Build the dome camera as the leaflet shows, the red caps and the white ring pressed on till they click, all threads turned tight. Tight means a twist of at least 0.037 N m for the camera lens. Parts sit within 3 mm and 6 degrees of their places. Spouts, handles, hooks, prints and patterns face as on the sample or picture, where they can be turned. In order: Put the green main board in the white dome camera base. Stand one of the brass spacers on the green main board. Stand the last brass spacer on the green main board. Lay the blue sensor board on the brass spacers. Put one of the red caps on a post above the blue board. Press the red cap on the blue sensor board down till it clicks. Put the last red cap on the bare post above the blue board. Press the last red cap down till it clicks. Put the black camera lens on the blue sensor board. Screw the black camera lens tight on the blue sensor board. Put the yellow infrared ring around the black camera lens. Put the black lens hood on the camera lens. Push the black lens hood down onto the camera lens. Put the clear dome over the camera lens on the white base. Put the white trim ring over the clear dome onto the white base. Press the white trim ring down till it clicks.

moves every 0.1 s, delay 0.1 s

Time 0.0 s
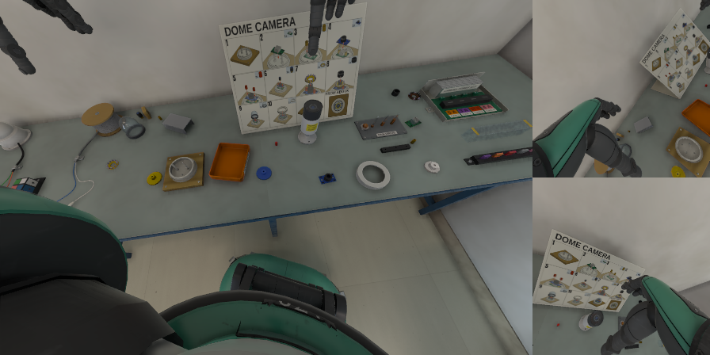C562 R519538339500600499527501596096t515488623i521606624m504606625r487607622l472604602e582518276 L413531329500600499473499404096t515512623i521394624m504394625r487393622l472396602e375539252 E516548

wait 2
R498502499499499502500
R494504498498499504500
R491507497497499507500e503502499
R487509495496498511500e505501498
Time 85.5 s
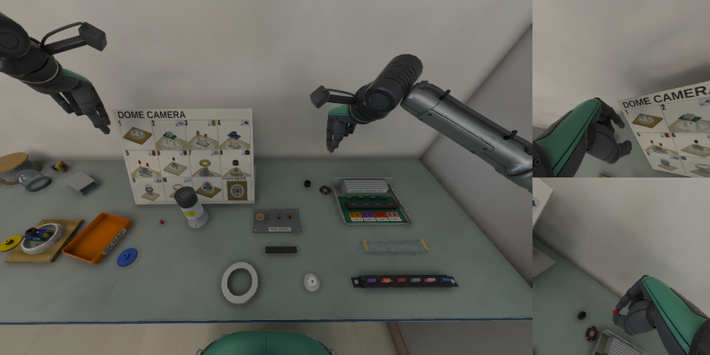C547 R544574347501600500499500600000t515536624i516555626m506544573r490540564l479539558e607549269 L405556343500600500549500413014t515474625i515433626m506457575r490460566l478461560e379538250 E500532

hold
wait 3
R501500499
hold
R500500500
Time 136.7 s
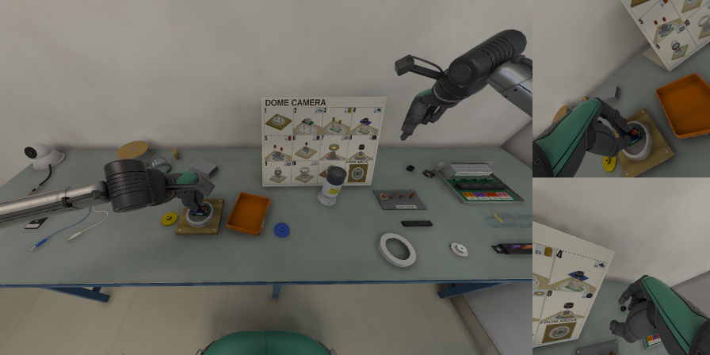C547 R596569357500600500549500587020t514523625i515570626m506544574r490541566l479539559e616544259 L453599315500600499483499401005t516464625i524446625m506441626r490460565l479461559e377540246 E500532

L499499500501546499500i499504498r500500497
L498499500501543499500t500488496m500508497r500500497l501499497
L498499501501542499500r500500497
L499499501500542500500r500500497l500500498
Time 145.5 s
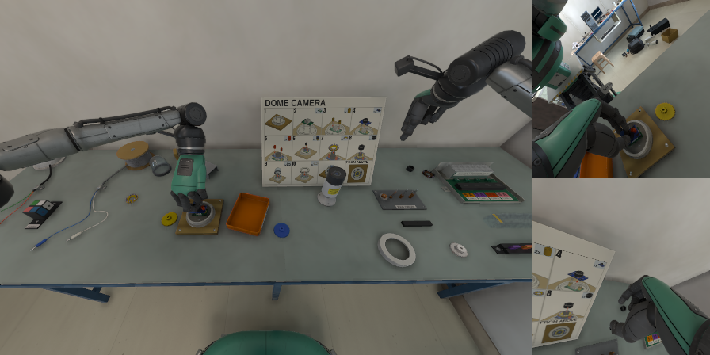C547 R596569357500600500549500587020t514523625i515570626m506544574r490541566l479539559e616544259 L451599317501600500510500599006t516464624i523443625m506442626r490458556l478459551e405536280 E500532

hold
Lt498493498i500501500m500505498r500499500l500499499
hold
Lm500506497
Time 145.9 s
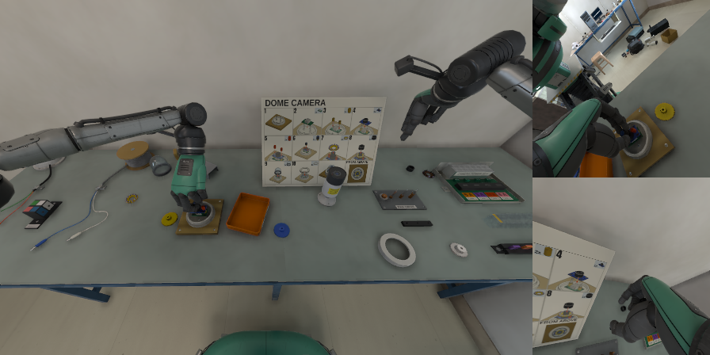C547 R596569357500600500549500587020t514523625i515570626m506544574r490541566l479539559e616544259 L451599317500600500510500600007t515464624i524443625m507441626r490457556l478458551e405536280 E500532

hold
hold
Lt499495498m499504498
L500499500499498501500t500499500i500501500m500501500
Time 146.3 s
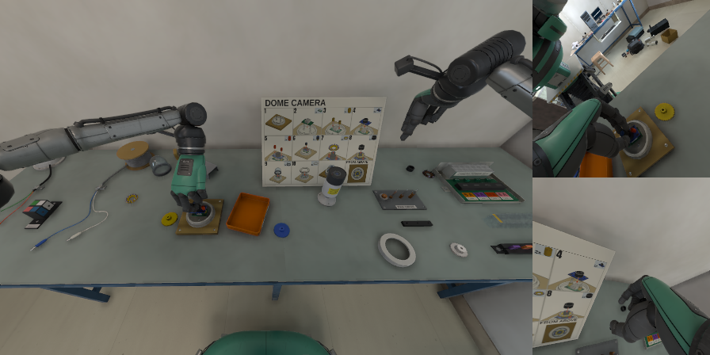C547 R596569357500600500549500587020t514523625i515570626m506544574r490541566l479539559e616544259 L451599317500600500510500600007t515464624i524443625m507441626r490457556l478458551e405536280 E500532

L500499500499495501500t500501500i500499500m500499500
L500499500500492500500t500501500i500498500m500499500
L500500500500482500500t500502500i500497500m500498500e492499495
L500500499500471500500t500502500i500497500m500498500
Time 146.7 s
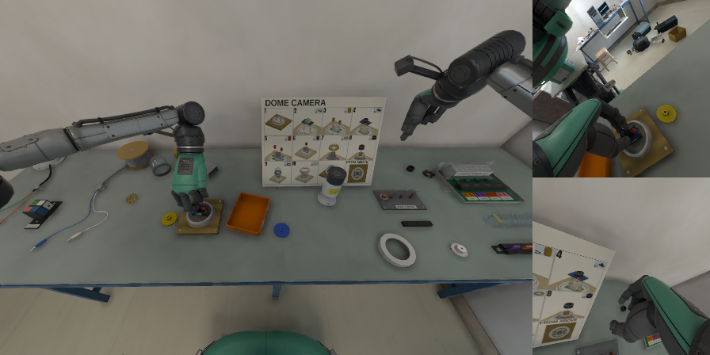C547 R596569357500600500549500587020t514523625i515570626m506544574r490541566l479539559e616544259 L451599317499600500495500600011t514466625i524442625m506439626r490457556l478458551e403536279 E500532

L501499499500459500500t500505500i500495500m500495500r500501502l500501501
L501499499500450499500m500497500r500503503l500502504e471501476
L500499498500446499500r500502506l501503504
L500499498501445499500i500498500r500501505l501501505
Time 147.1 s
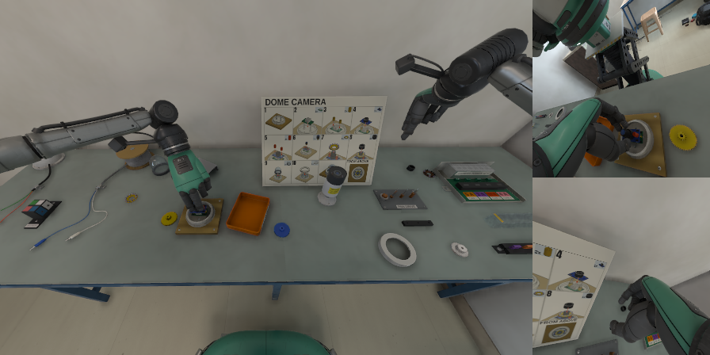C547 R596569357500600500549500587020t514523625i515570626m506544574r490541566l479539559e616544259 L451599316499600499432500573019t514471625i524437625m507435626r490460559l478460554e392536270 E500532

L500499498501445499500m500500499e467497460
L500499499500445499500r500500502l500500503
L500499499500445499500r500500502
L500500498501446500500r500500502l500500502
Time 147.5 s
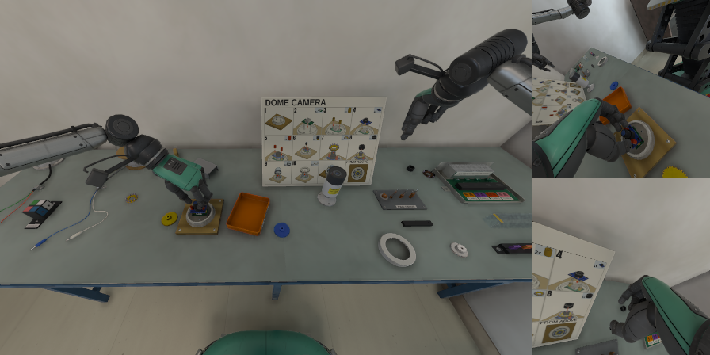C547 R596569357500600500549500587020t514523625i515570626m506544574r490541566l479539559e616544259 L452599316499600499400499500020t514471625i524436625m507436625r490460563l478461558e380536253 E500532

L500500498501451500500r500500502
L501499499501457499500r500500502l501500501e490495476
L501499499501460499500
L501499499500460499500
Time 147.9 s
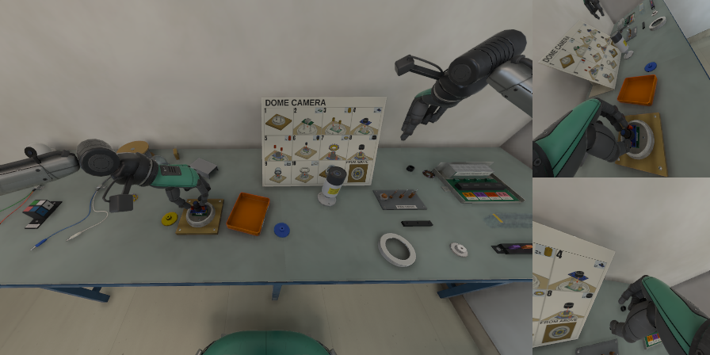C547 R596569357500600500549500587020t514523625i515570626m506544574r490541566l479539559e616544259 L452599315499600500422499438020t514471625i524436625m507435625r490460566l479461559e375534242 E500532

L501500499500459499500
L501500500500457500500
L502499501500455500500
L501499502500451500500
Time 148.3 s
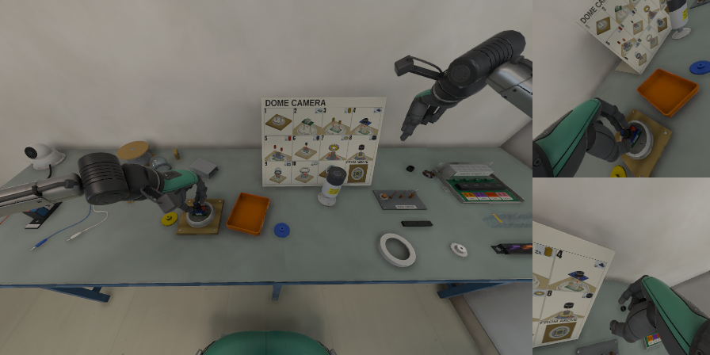C547 R596569357500600500549500587020t514523625i515570626m506544574r490541566l479539559e616544259 L452599315500600499474499404020t514471625i524436625m507435625r490459566l479461559e376535244 E500532

L501500502500448500500e519505540
L501500501500446500500
L500500501500444501500
L500500500499448501500e534509544
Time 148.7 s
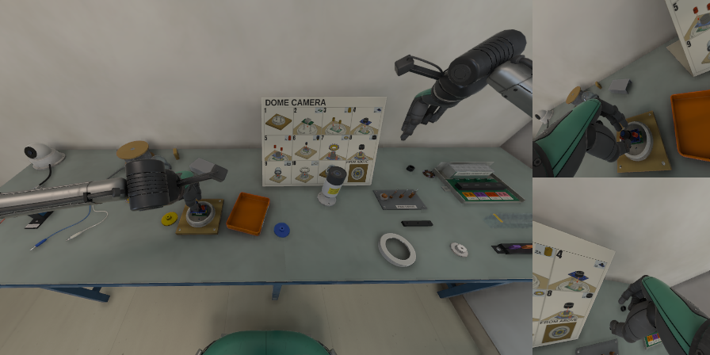C547 R596569357500600500549500587020t514523625i515570626m506544574r490541566l479539559e616544259 L452599316501600500550499413020t514471625i524436625m507435625r490459566l479461559e386538262 E500532

L500500500499458501500
L500499500499470501500
L500500499499485501500
hold
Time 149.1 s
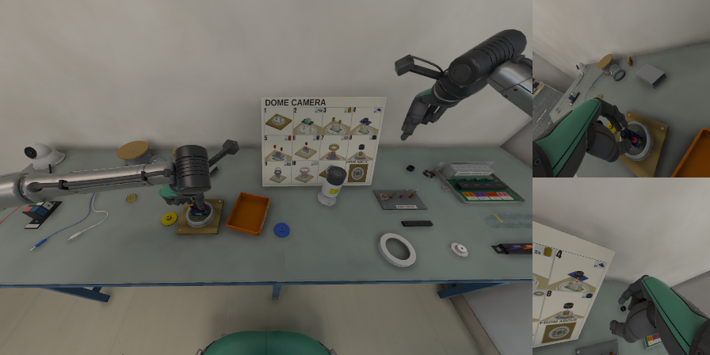C547 R596569357500600500549500587020t514523625i515570626m506544574r490541566l479539559e616544259 L452599316500600500583500444020t514471625i524436625m507435625r490459566l479461559e394541271 E500532

hold
L500500499t501498500i500501500m500501500
L501500499500502500500t501494500i500504500m500504500
L501500499500512500500
L500499500500524500500t500495500i500504500m500504500
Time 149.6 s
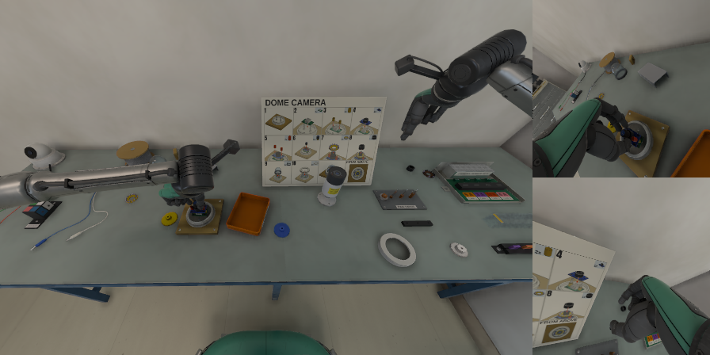C547 R596569357500600500549500587020t514523625i515570626m506544574r490541566l479539559e616544259 L452599316500600500581500442015t515468625i524438625m507438625r490459566l479461559e393541270 E500532

L499499499500539500500t500495500i500504500m500505500e475488473
L499500499500550500500t500495500i500504500
L500499499500555500500t499500500i500505500m500499500
L500499498500556500500i500505500
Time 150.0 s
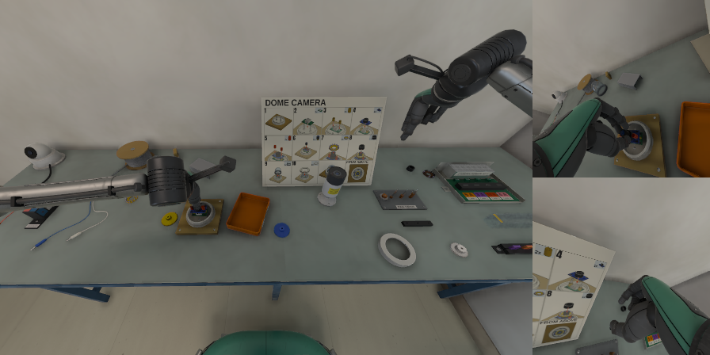C547 R596569357500600500549500587020t514523625i515570626m506544574r490541566l479539559e616544259 L452599316500600499533499406008t515464625i524442625m507441626r490459566l479461559e382537256 E500532

L499500498501553500500t500494498i500501499m500503499
L498500499501550500500t501488497i499501499m499507498r500500498l500500498
L499499500500546499500t502484495i499503498m499508498r500500497
L499499501500542499500t502486495l501500497e497494492
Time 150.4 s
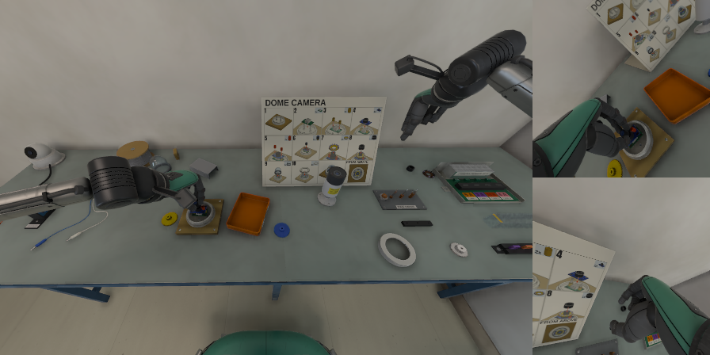C547 R596569357500600500549500587020t514523625i515570626m506544574r490541566l479539559e616544259 L452599315498600499458498409006t515463625i524443625m506440626r490460565l479461558e375535242 E500532

L499499501500540499500t501488496i499505498m500507497r500500497
L499499501500541499500r500500497l501499498
L500499500500542499500l500500498
L500499500500543500500r500500497l500500498
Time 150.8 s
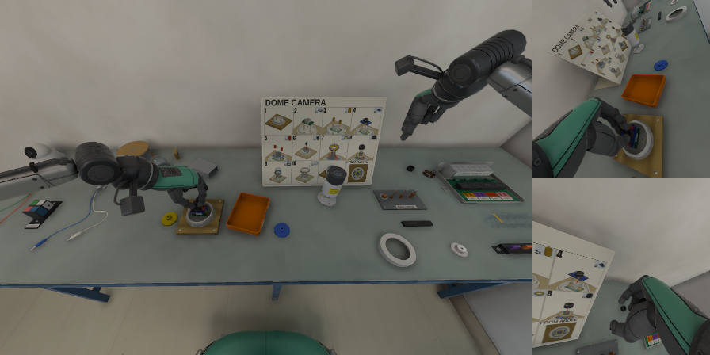C547 R596569357500600500549500587020t514523625i515570626m506544574r490541566l479539559e616544259 L452599315499600499414499450005t516462624i524443625m506441626r490460561l479460555e376534245 E500532

L500500500500549500500
L501500501500554500500t500488496m500507497r500499497l500499498e520503538
L501500501500557500500
L501500501500557500500
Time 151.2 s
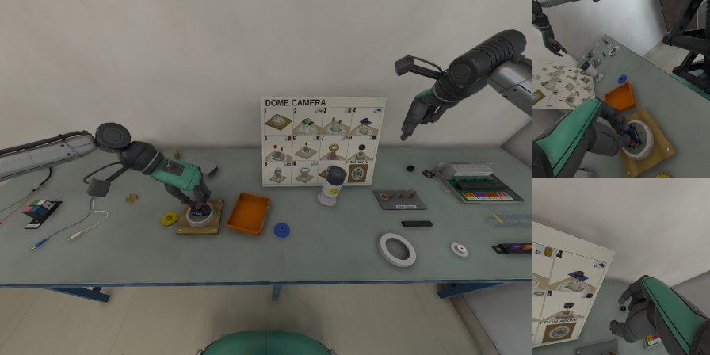C547 R596569357500600500549500587020t514523625i515570626m506544574r490541566l479539559e616544259 L452599316499600500402499521006t516463625i524444625m506441626r490459558l479460553e384536260 E500532

L501500501499557500500t499488496r500499498l500499498e533503540
L501500500500557501500
L500500500500557501500e535498533
L500500501500555501500r499499499
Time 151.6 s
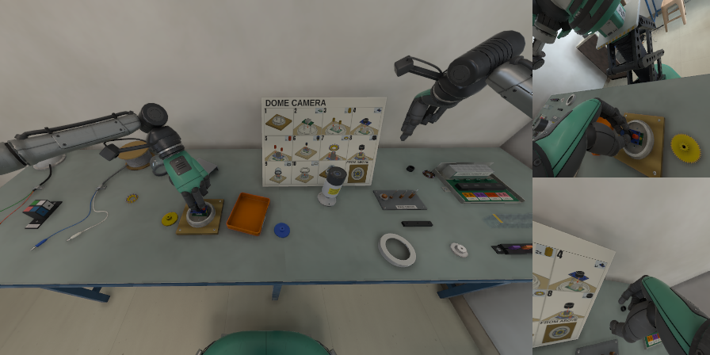C547 R596569357500600500549500587020t514523625i515570626m506544574r490541566l479539559e616544259 L451599316501600500451500587006t516463625i524444625m506441626r490458556l478459551e398537275 E500532

L500500501500546501500
L499500500500533502500
L499500500501518502500e508495506
hold
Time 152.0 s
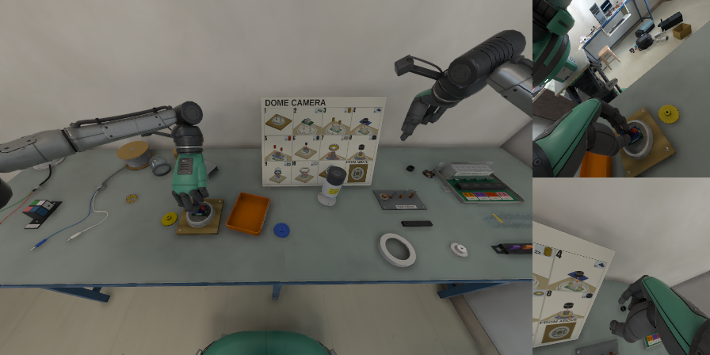C547 R596569357500600500549500587020t514523625i515570626m506544574r490541566l479539559e616544259 L451599317500600499508501600005t516463625i524444625m506441626r490458556l478458551e405536280 E500532

L499500500500501501500
hold
hold
L500499500501499500500t499492497i499503499m500505497
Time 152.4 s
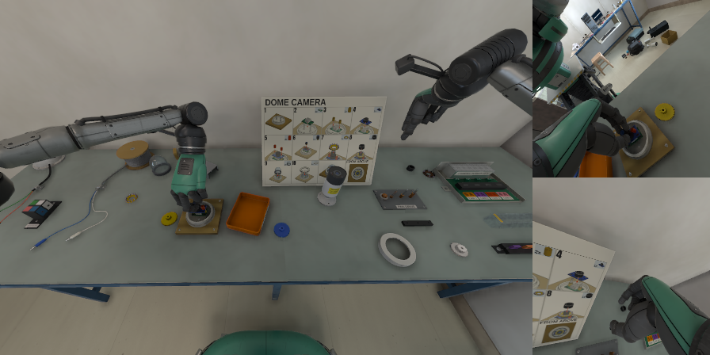C547 R596569357500600500549500587020t514523625i515570626m506544574r490541566l479539559e616544259 L451599317500600499510501599006t516463625i524444625m506441626r490458556l478458551e405535281 E500532

L499499500501498500500t500498500i500501500m500502500
L499499500501496500500t500501500i500499500m500499500
L500499499500491500500t500501500i500498500m500499500
L500500499500481500500t500502500i500498500m500498500
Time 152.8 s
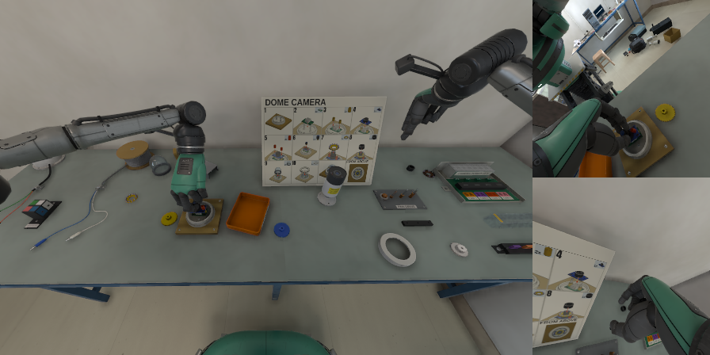C547 R596569357500600500549500587020t514523625i515570626m506544574r490541566l479539559e616544259 L451598317500600500503500600009t516464625i524442625m506439626r490458556l478458551e404536280 E500532

L500500499500471499500t500502500i500497500m500498500
L501499499500459499500t500506500i500494500m500495500r500501502l500501501e479501484
L501499499500450499500m500496499r500501504l500501504
L500499499500446499500i500497500m500499499l500501503
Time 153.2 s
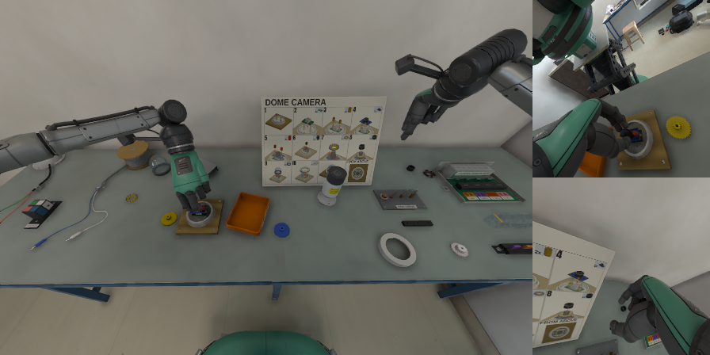C547 R596569357500600500549500587020t514523625i515570626m506544574r490541566l479539559e616544259 L451599316500600501448499585018t515469625i524437625m506435626r490459558l478459552e396537273 E500532

L500500498500445499500r500501506l501501505e467499465
L500499498500445499500m500501500
L500499498500445499500r500500504l500500503
L500500498500445499500r500500502l500500502
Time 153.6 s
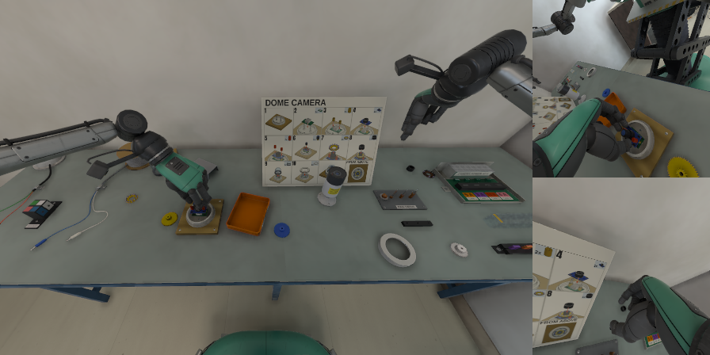C547 R596569357500600500549500587020t514523625i515570626m506544574r490541566l479539559e616544259 L452599316499600500402499520020t515471625i524436625m506436625r490459563l478460557e382536257 E500532

L500499499501446499500r500500502e480493462
L500499499501451499500l501500501
L501499499501457499500r500500502l501500501
L501500499500460499500
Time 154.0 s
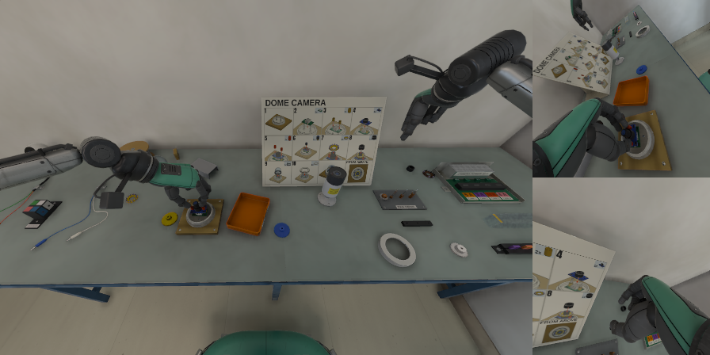C547 R596569357500600500549500587020t514523625i515570626m506544574r490541566l479539559e616544259 L452599315499600500414499450020t515471625i524436625m506436625r490459565l478460559e376534244 E500532

L501500499500460499500
L501500499500459499500l500501501
L501499500500457500500
L501499501501454500500
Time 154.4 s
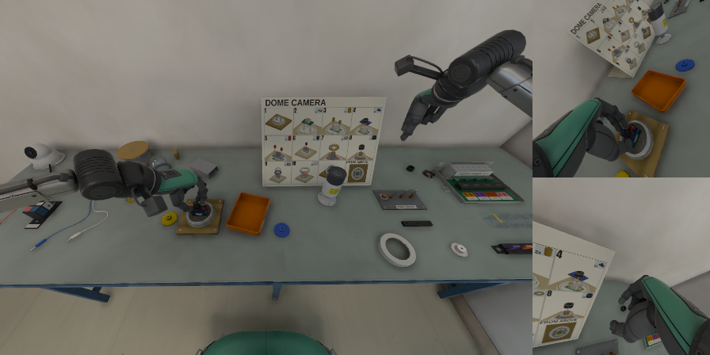C547 R596569357500600500549500587020t514523625i515570626m506544574r490541566l479539559e616544259 L452599315500600499458499409020t515471625i524436625m506436625r490459566l478461560e375535242 E500532

L501499502501451500500
L501500502500448500500e518505540
L501500501500446500500
L501500501500445500500
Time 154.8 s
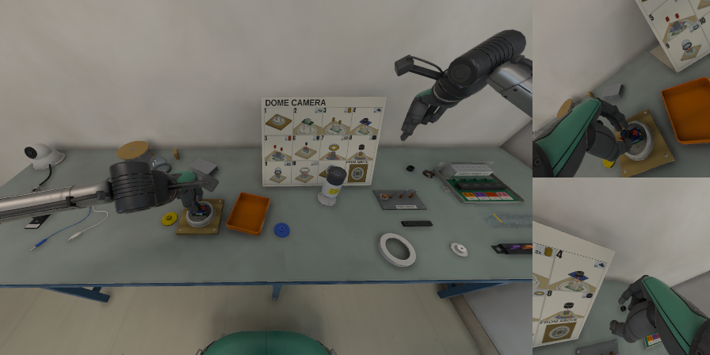C547 R596569357500600500549500587020t514523625i515570626m506544574r490541566l479539559e616544259 L452599316501600500531500405020t515471625i524436625m506436625r490459566l478461560e382537257 E500532

L500500500499448500500e535510544
L500500500499457501500
L500500500499470501500
L500500499499485501500
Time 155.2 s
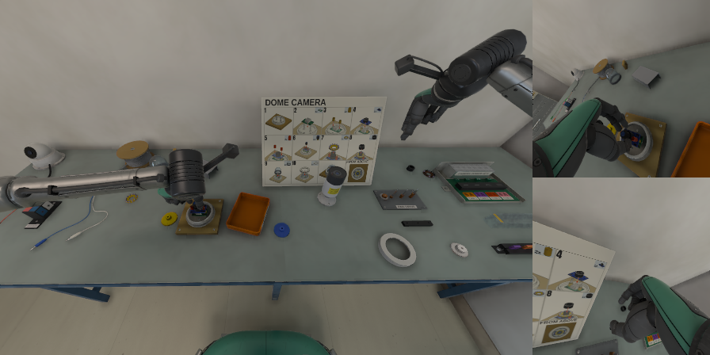C547 R596569357500600500549500587020t514523625i515570626m506544574r490541566l479539559e616544259 L452599316500600501581500442020t515471625i524436625m506436625r490459566l478461560e394542271 E500532

hold
L500500499499500500500
hold
hold
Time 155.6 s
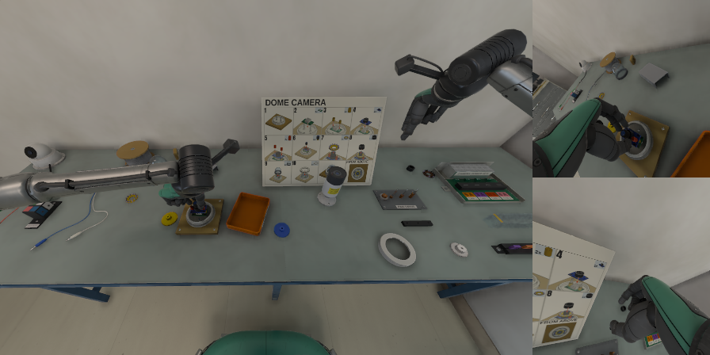C547 R596569357500600500549500587020t514523625i515570626m506544574r490541566l479539559e616544259 L452599316500600500583500445020t515471625i524436625m506436625r490459566l478461560e395542271 E500532

Lt500494499i500503500m500504500
L500500500500502500500i500504500m500505500
L500500500500512500500t500494499m500505500
L500500500500524500500t500496500i500504500m500505500
L500499499500539500500i500504500m499500500e475488473
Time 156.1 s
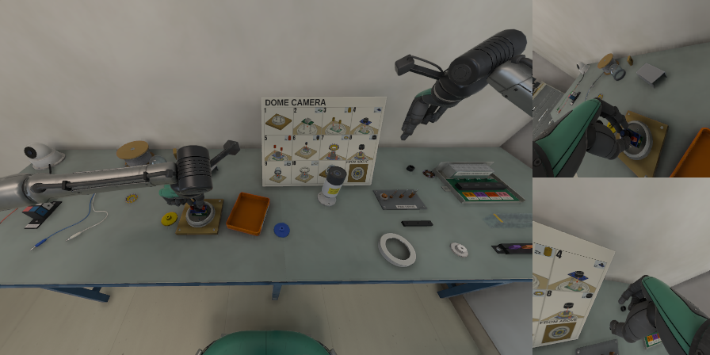C547 R596569357500600500549500587020t514523625i515570626m506544574r490541566l479539559e616544259 L452599316500600500576500435010t516465624i524440625m506440625r490459566l478461560e391541268 E500532

L499499499500551500500t499502500i500504500m500499500
L499499499500556500500i500504500
L499500499501556500500i500505500
L499499499501552500500i500505500
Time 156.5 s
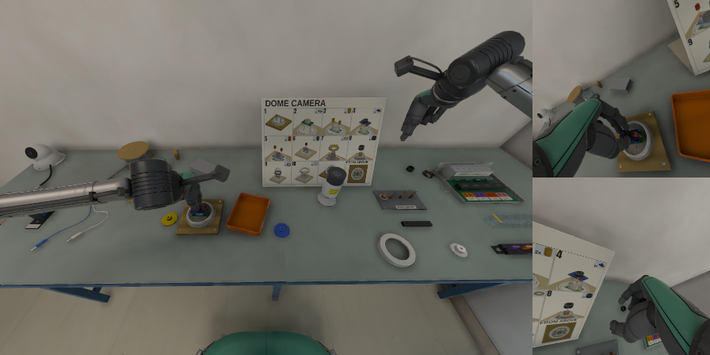C547 R596569357500600500549500587020t514523625i515570626m506544574r490541566l479539559e616544260 L453599316500600499512499401010t515467624i524444625m506439626r490459566l478461560e379537251 E500532

L499499499501549500500t500499500i500502500m500501500
L499499500501546499500t500494499i499501499m500503499r500500499l501500499
L498499501500542499500t501490497i498503498m500505498r500500497l501500497
L498499501500540499500t501488497i498504498m500505498e500495501
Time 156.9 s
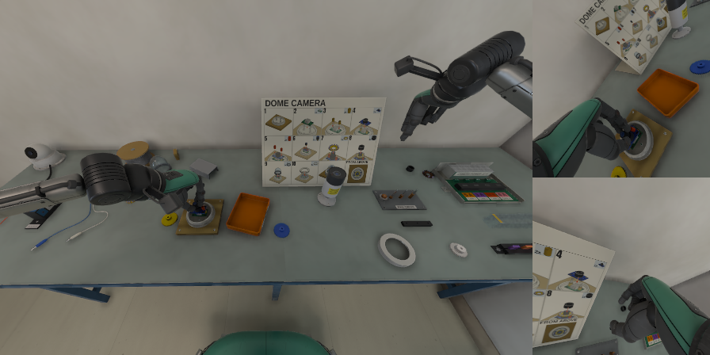C547 R596569357500600500549500587020t514523625i515570626m506544574r490541566l479539559e616544259 L452599315499600500444499417007t515466624i524446625m506440625r490460566l479461559e375535242 E500532

L499499501500541499500t501490497i499506498r500500497
L499499501500541500500m499506498r500500497l501499497
L500499501500543500500m499506497
L500499501499548500500t500491497m499507497r500500497
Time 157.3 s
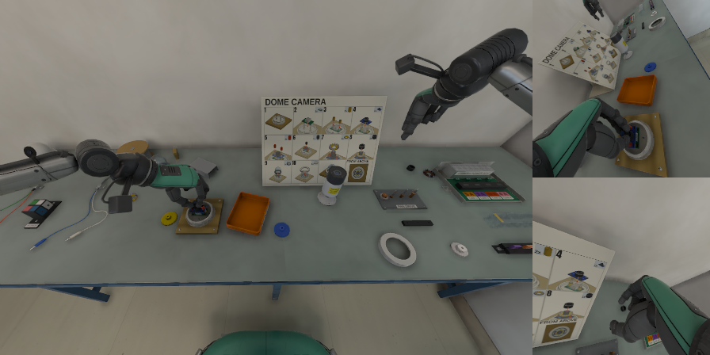C547 R596569357500600500549500587020t514523625i515570626m506544574r490541566l479539559e616544259 L452599315499600500407499464005t516464624i524446625m506441625r490460562l479461556e377535247 E500532

L500499501499554500500i498506498r500500497l500500498
L500499502499557500500e526504543
L501499502499557500500r500499497l500500498
L501499502499557500500e534501541
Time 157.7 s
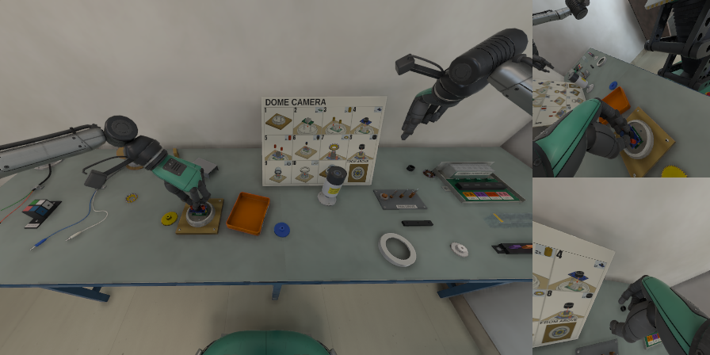C547 R596569357500600500549500587020t514523625i515570626m506544574r490541566l479539559e616544259 L451599316499600501409499541005t516464624i524447625m506441625r490460559l479460553e387537264 E500532

L501499501499557500500
L501500501500557501500t499490497m500505498r500499498l500499499
L501500501500554501500e532497527
L501499501499545501500
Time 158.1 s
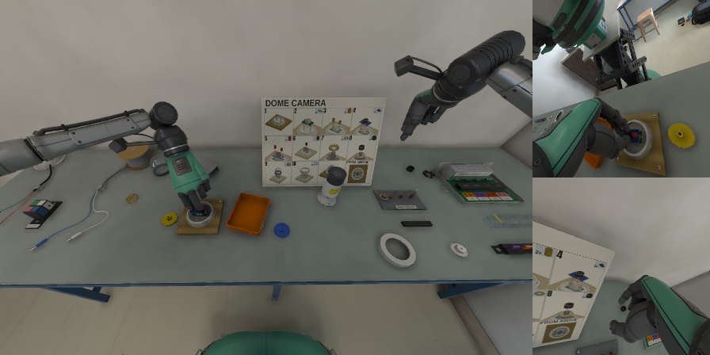C547 R596569357500600500549500587020t514523625i515570626m506544574r490541566l479539559e616544259 L451599317501600501470499595005t516464624i524447625m506442625r490459557l479460552e401537277 E500532

L500499501499534501500
L500499500500518501500t499490497r499498499l500499499
L500499500500506501500
Lt499494498i499503498m500504498
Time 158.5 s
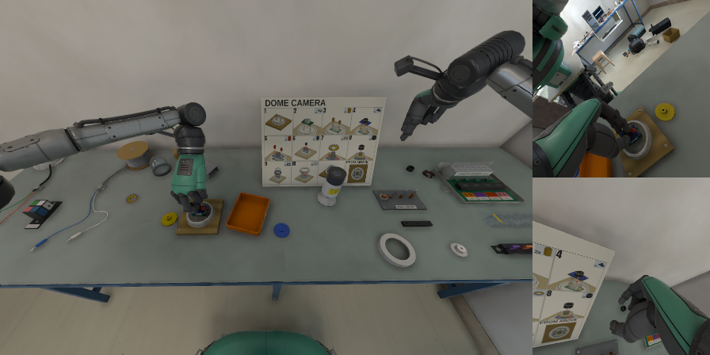C547 R596569357500600500549500587020t514523625i515570626m506544574r490541566l479539559e616544259 L451599317500600500510500600005t515464624i524447625m506441625r490457556l478459551e405536280 E500532

Li499503499
Lt499496499i499502499m500503499
L500499500500499500500t500498500i500501500m500501500
L500499499500498500500t500501500i500499500m500499500
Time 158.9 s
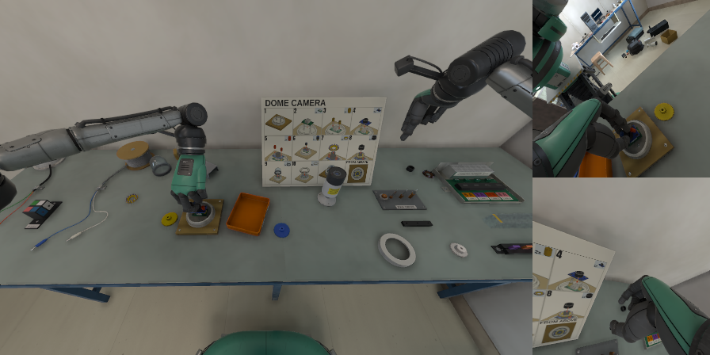C547 R596569357500600500549500587020t514523625i515570626m506544574r490541566l479539559e616544259 L451599317500600500510500599006t514465624i523447625m506441625r489457556l478458551e405537280 E500532

L501499499500495500500m500499500
L501499500500491500500t500502500i500498500m500498500
L500499500500481500500t500502500i500498500m500498500
L501499499500470500500t500505500i500492500m500495500r500501502l500501501e486500490
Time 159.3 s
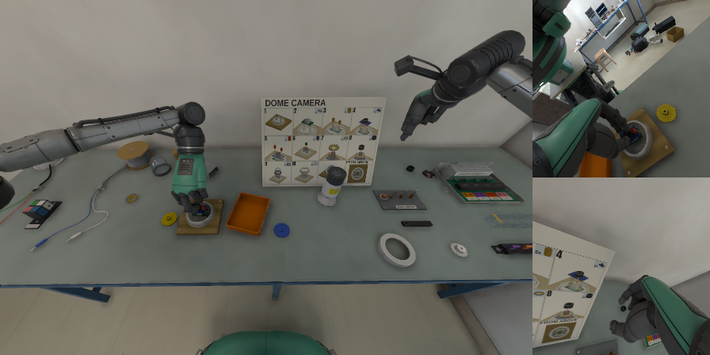C547 R596569357500600500549500587020t514523625i515570626m506544574r490541566l479539559e616544259 L451599317500600500499500600010t514466624i524445625m506438626r489457556l478458551e403537279 E500532

L501499499500458500500i500490500m500495500r500501504l500501504
L501499499500449500500t501503500i500489499m500497500r501503504l501502506e471500476
L500500498500446499500i500495500m500501500r500501505l501500504
L500499498500445499500i499500500r500500504l501500502
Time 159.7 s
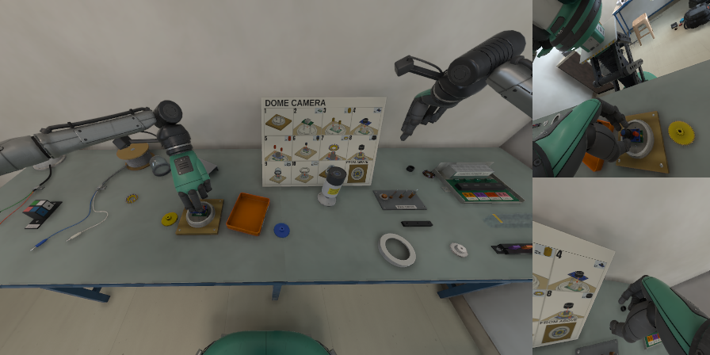C547 R596569357500600500549500587020t514523625i515570626m506544574r490541566l479539559e616544259 L451599316499600500438499579021t515470624i524434625m506434626r490459560l478460555e392537270 E500532

L500499498500445499500i500502501r500500504l500500502e468496461
L500499498501445499500i500502500r500500502
L500499499501445499500m501500500r500500502
L500500498501447499500r500500502l500500501
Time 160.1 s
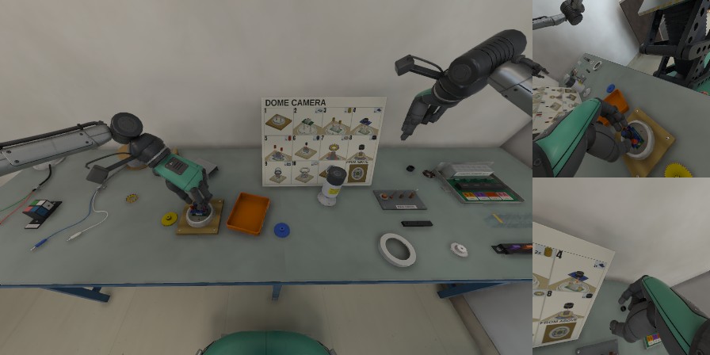C547 R596569357500600500549500587020t514523625i515570626m506544574r490541566l479539559e616544259 L452599316499600500400499508020t515471624i524435625m506436625r490459564l478460557e380536253 E500532

L500500498501452499500l501500501
L500500499501457500500r500501501
L501500499500459500500r500501501l501500501
L502499499500459499500l500501501
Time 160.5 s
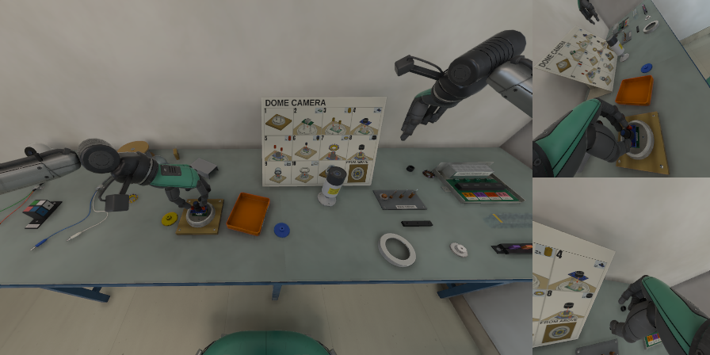C547 R596569357500600500549500587020t514523625i515570626m506544574r490541566l479539559e616544259 L452599315499600500418499442020t515471624i524436625m507436625r490459566l479460558e375535242 E500532

L501499499500459499500
L501500500500457500500
L501500501501454500500e507501519
L501499502501451500500
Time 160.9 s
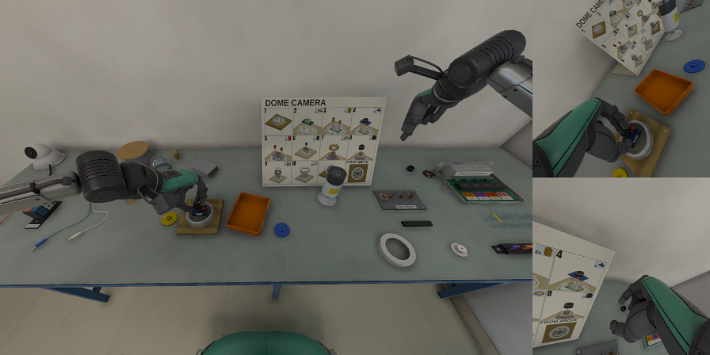C547 R596569357500600500549500587020t514523625i515570626m506544574r490541566l479539559e616544259 L453599315500600499468499405020t515471624i524436625m507436625r490460566l478461559e376536245 E500532

L501499502500448500500
L501500501500445500500
L500500501500444500500
L500500501499449500500e533509542
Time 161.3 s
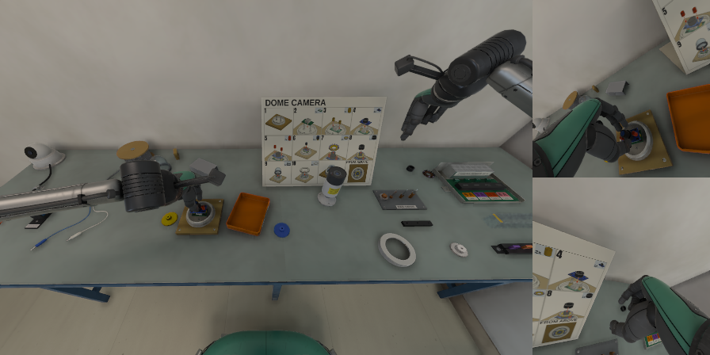C547 R596569357500600500549500587020t514523625i515570626m506544574r490541566l479539559e616544259 L453599316501600500543500410020t515471624i524436625m507436625r490460566l478461559e386540262 E500532

L500500500499459501500
L500500500499472501500
L500500499499487501500
hold
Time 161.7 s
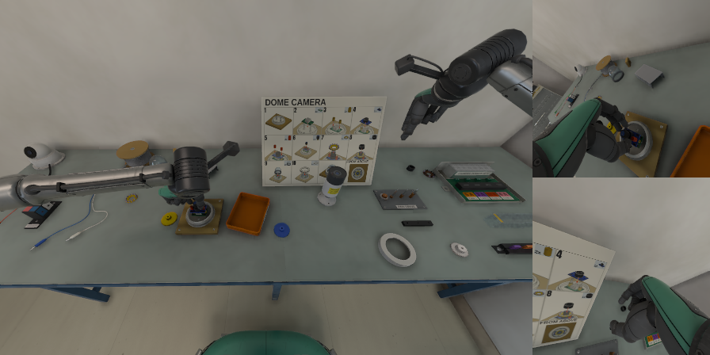C547 R596569357500600500549500587020t514523625i515570626m506544574r490541566l479539559e616544259 L452599316500600500583500444020t515471624i524436625m507436625r490460566l478461559e394542271 E500532

hold
hold
Lt500495500i500504500m500505500
L500500500500502500500
L500500500500512500500i500505500m500506500
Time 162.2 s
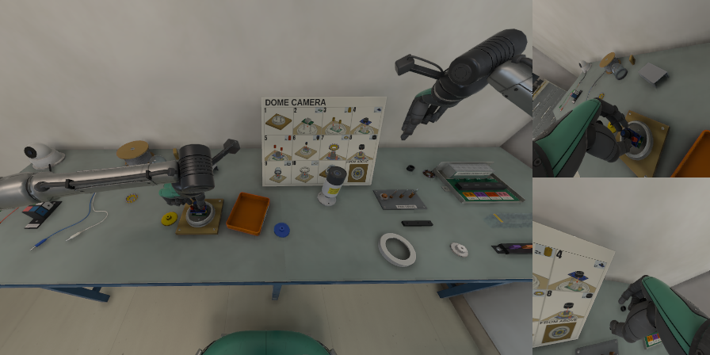C547 R596569357500600500549500587020t514523625i515570626m506544574r490541566l479539559e616544259 L452599316500600500583500444016t515469624i524437625m507438626r490460566l478461559e395542271 E500532

L500500499500524500500t500496500i500505500m500506500
L500500499500539500500t500496500i500505500m499500500e474489473
L500499499500550500500t500501500i500505500
L500499498500555500500i500505500m500499499
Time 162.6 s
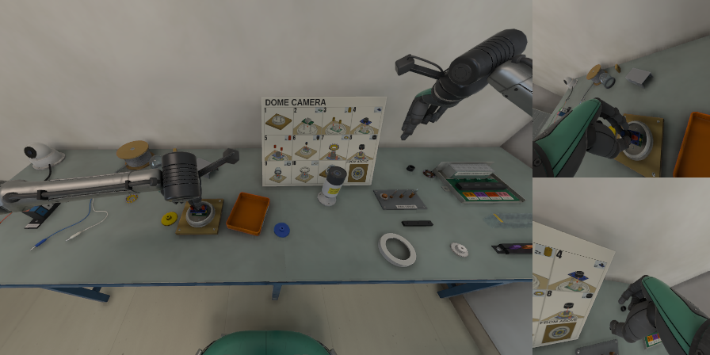C547 R596569357500600500549500587020t514523625i515570626m506544574r490541566l479539559e616544259 L452599316500600499551500414009t515465625i524443626m506441626r490460566l478461559e385538261 E500532

L499500498500556500500t500496499i499501500m500504499
L499499499501553500500t500491497i499502498m500506498r500500498l501500499
L498499500501549499500t501486496i499503497m500507497r500500497l501500497e487490469
L498499500500545499500i499505497m500507497
